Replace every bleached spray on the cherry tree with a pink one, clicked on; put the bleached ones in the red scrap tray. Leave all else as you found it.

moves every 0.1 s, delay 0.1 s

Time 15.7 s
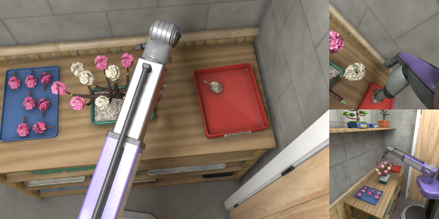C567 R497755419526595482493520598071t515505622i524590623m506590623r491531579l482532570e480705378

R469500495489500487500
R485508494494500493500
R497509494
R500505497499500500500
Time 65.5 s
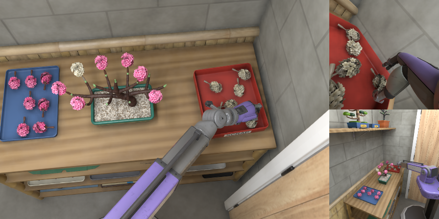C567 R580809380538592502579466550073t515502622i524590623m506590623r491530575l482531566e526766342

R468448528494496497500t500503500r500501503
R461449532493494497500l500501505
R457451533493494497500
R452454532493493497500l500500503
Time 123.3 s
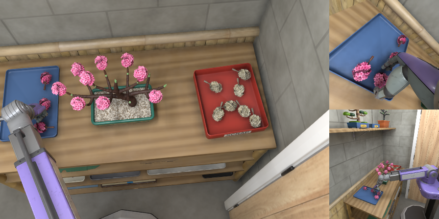C567 R371819371501595469499531595057t515510622i523580623m506584623r492531578l482532570e388759339

Rt500503500i500497500m500495500
Rt500504500i500496500m500495500
Rt500505500i500496500m500495500
Rt500505500i500494500m500495500
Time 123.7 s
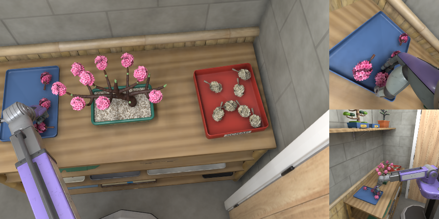C567 R371820371501595469499531595048t515514622i523576623m506577623r492531578l482532570e388760339

Ri500493500m500495500
Rt500503500i500493500m500495500
Rt500498500i500498500m500495500
Rt500507498i500496499m500497499r500500498l500500499
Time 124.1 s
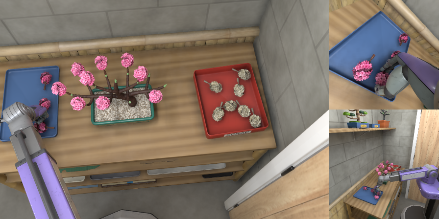C567 R371820371501595469499531595042t515515623i524570623m506573623r492531578l482532570e388759339

Rt501516497i499493499m500495498r500499496l501500497
Rt501523495i499490498m500493498l501499496
R500496500i499490498m500492497r500499496l502499496
R500491500t501521495i499487498m500489497r500499496l502499496
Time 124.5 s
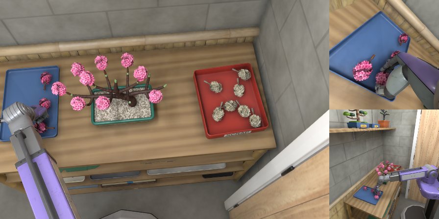C567 R371820371501595469499531595038t515518622i524569623m506573623r492531575l483531567e388759339

R501486500m500488497r500499496l501500496
R501485500i498488498r500499496l501499496
R501489500t502521495i498490498r500499496l501499496
Rr500499496l501500496
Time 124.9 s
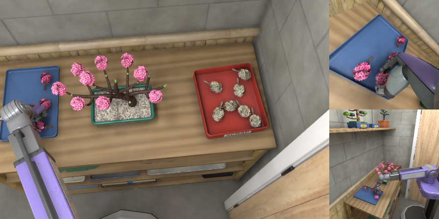C567 R371815371501595469499531595037t515517622i524567623m506572623r492529571l484530561e388755339

Rt502522495r500499496
Rr500499496
Rr500499496l500500498
R500498503499497500500t502520495i498491498m500490497r500500496
R497495508498491499500t501519496
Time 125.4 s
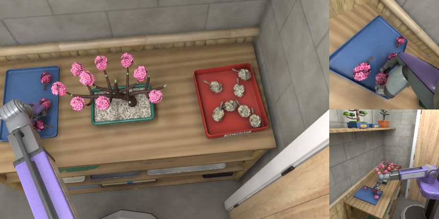C567 R371815372501595469498531595038t515517622i524567623m506572623r492528566l484530557e388755340

R493491513497482499500m500491497l500501500
R489488517497474499500t501518496i499492498r500501498
R486488520497468500500r499501498
R484489521497464501500
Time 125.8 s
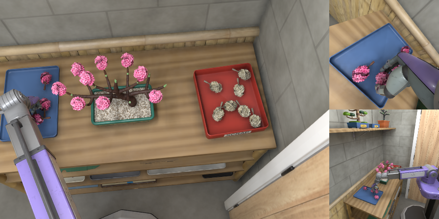C567 R367811378513594467468535588038t516517622i524567623m506572623r492529565l483531556e385751350

R484492520498463501500t501517496
R485495519499462502500m501492498r500500498
R486497519500462503500
R487499519501462505500
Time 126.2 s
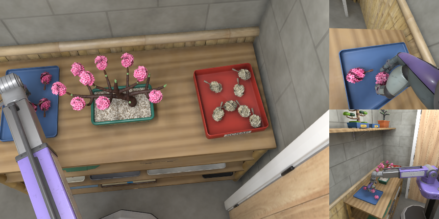C567 R361809385525593474432536564038t516517622i525567623m506572623r492529564l483531556e383750360

R487502518501462506500
R487505518502462506500
R488508517503465507500
R490510515503469507500
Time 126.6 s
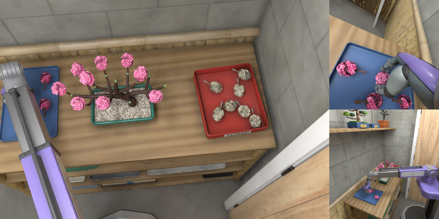C567 R356810393528596490407529521038t516517622i525567623m506572623r492529564l483531556e380752372

R493512511502476506500
R494514509502483505500
R497514505501490503500
R499514502501495502500
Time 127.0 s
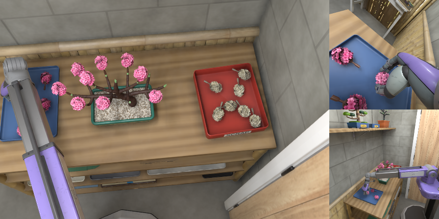C567 R352817399522598501403522491038t516517622i525567623m506572623r492529564l483531556e379758382

R501511500
R501506499
hold
hold
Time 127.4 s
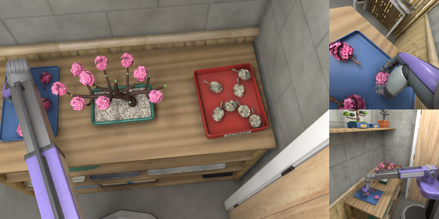C567 R352820399521598502403521490038t516517622i525567623m506572623r492529564l483531556e379761382

hold
Rt501509499i499496499m500496499r500500499
R501500500t500499500i500499500m499500500r500500501l501500500
R501499500i500501500m500501500r499500500l500500499
Rr500500499l499500500
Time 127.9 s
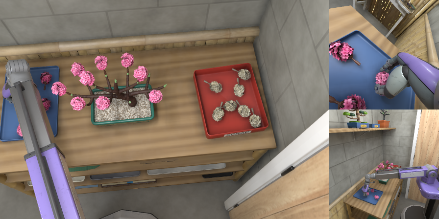C567 R352820399521598502403521490041t516515622i525569623m506573623r492529565l483531556e379761382

Rt499500500i500501500m501501500r500500499l500500501
Rt500499500i500501500m500502500l500500501
Rt500495500i500506500m500505500r500500501
R501497500t500493500i499512500m500509500r500501507l500500502
R500489499t499491500i499516500m500511500r500501506l500500507
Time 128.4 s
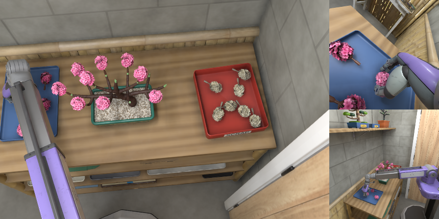C567 R352820399521598502403521490047t516513622i525572623m506577623r492529565l483531556e379761382

R499479499500501500500t499491500i499515500m500511500r499502509l500501511
R498472498500506498500t499494500m500508500r499502508l500501508
R498470496499514495500t500498500r499501503
R498477496500524492500t500501500i500502500r500501503l500501502
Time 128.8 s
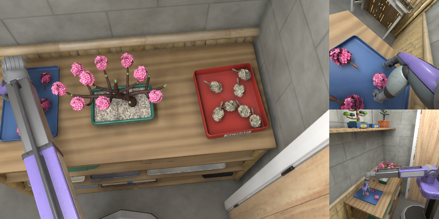C567 R351810398524597500403524499072t515503622i524589623m507589623r491531576l482532566e378753380

R499486496501531490500t500502500r500500502l500501502
R501493497503535490500l500501502
R501495496505536492500l500500504
R501497497507537493500
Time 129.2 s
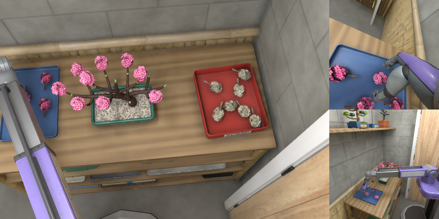C567 R351807397534594489416535542071t515504622i524590623m507590623r491531578l482533568e372748372

R501497497508537494500l500500501
R501498497510536496500l500500501
R502498496513535498500
R502498497515535499500
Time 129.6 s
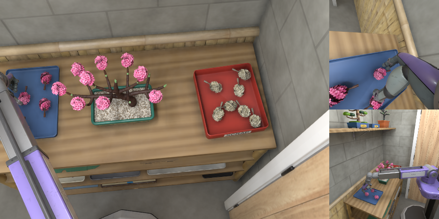C567 R352806396532593484450531581070t515504622i524590623m507590623r491531578l482532570e366748362

R502498497516534500500
R502499497517533502500
R502499495519532504500
R502499495520532505500
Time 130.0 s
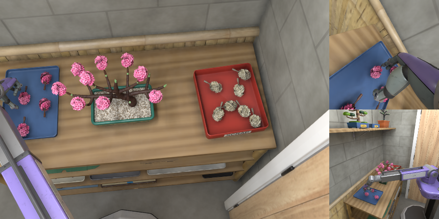C567 R352806395524597493492509599070t515505622i524590623m507590623r491531579l482532570e361751351

R503499495521532506500
R503499495522531508500
R502499495523530510500
R502501495523528511500
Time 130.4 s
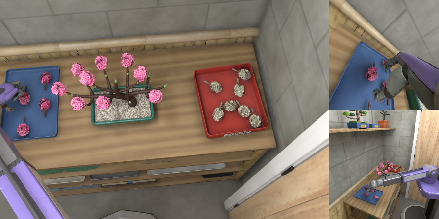C567 R352806394515598514535481592070t515505622i524590623m507590623r491531579l482532570e355758341

R502501496523528511500
R502501496523527512500
R501501496523526513500
R502502495524526515500
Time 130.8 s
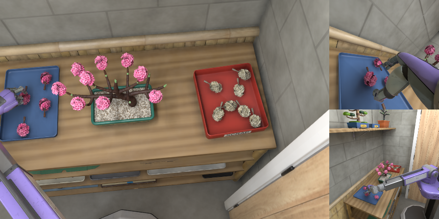C567 R352806393510591540569465563070t515505622i524590623m507590623r491531579l482532570e349766336

R501503496524525515500
R501503496523524515500
R501505497522522514500
R501506498519518512500
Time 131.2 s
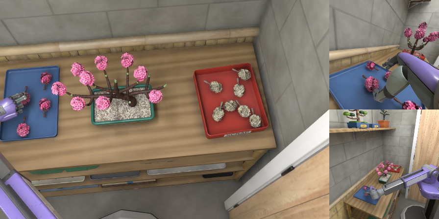C567 R352807392510576565591467525070t515505622i524590623m507590623r491531579l482532570e342774334

R501508500514513509500
R501509501507508505500
R502508503502503502500
hold
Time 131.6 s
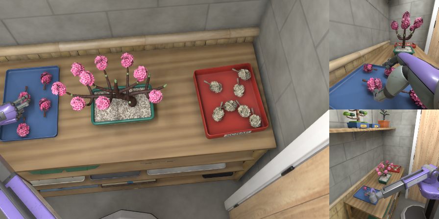C567 R352810393513568572596472509070t515505622i524590623m507590623r491531579l482532570e339780336

hold
hold
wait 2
R501509506500503500500t500504500i500497500m500497500
R501518511500506500500t500505500i500496500m500495500
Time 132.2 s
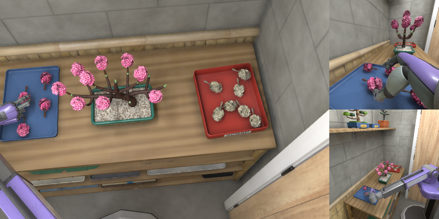C567 R353811393513568572596472509070t515505622i524590623m507590623r491531579l482532570e339781337

R501523514500507500500t500505500i500495500
R502520511500505500500i500494500m500495500
R502514507t500502500i500494500m500495500
R502509504t500502500i500494500m500495500
